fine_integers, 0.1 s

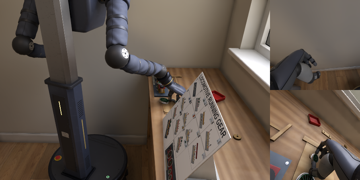R 147 -532 765, 1 -4 -100, 30 -95 4, 15, tips 17 25 107, 17 66 108, 7 43 68, -10 40 61, -21 40 55. L 203 317 749, 0 0 -100, -70 -72 0, 10, tips 15 -29 124, 15 -64 126, 6 -44 74, -10 -40 66, -22 -39 59. Base. Camera -894 -719 1418, 80 34 -49, 40 -92 1
14739,-53157,76540,30645,4731,80,1518,1685,2457,10719,1724,6626,10819,661,4326,6824,-995,4046,6058,-2095,3963,5486,20343,31696,74909,29065,-11817,1,1000,1484,-2897,12415,1501,-6420,12562,601,-4373,7446,-996,-4030,6597,-2164,-3882,5946,0,0,0

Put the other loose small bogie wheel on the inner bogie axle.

14745,-53181,76446,30640,4735,79,51,1674,2900,10483,1822,5988,10564,661,4326,6524,-998,4047,5834,-2095,3963,5286,20354,31677,74920,29069,-11818,-4,1000,1475,-2850,12424,1518,-6393,12473,590,-4366,7367,-1000,-4034,6613,-2131,-3905,5901,-3,0,0
